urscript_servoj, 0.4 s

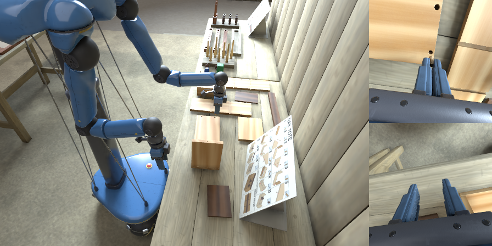R joints 6 -21 131 0 -103 -6, 324 -242 120, 12 -1 -99, 0 100 -1, 41. L joints -1 17 80 0 -98 0, 542 212 66, 0 0 -100, 0 100 0, 6. Torso joints 717. Base. Camera 531 -864 993, -12 71 -69, 99 16 -1
servoj([0.1088, -0.3579, 2.2792, -0.0008, -1.8011, -0.1053]) # right
rq_move(143) # right
servoj([-0.0088, 0.2978, 1.4048, -0.0010, -1.7029, 0.0077]) # left
rq_move(238) # left
set_torso([0.717])
set_base([0.000, 0.000, 0.0000])

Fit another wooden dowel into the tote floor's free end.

servoj([-0.0105, 0.2940, 1.3382, -0.0016, -1.6325, 0.0093]) # left
rq_move(255) # left
